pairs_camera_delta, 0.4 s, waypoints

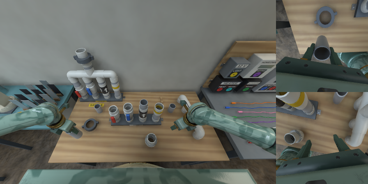R 237 195 577, -8 51 86, 91 -32 28, 75. L -377 220 561, 1 64 77, 96 20 -17, 48. Base. Head 0 50. Camera 1457, 0 -64 -77

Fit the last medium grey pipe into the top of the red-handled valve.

R: position x=+0 y=+0 z=+0 | L: position x=+116 y=-111 z=-15 rotation rx=+0.1 ry=+0.0 rz=+0.0 grip=-14 | base forward=+0 left=+0 turn_left=+0.0
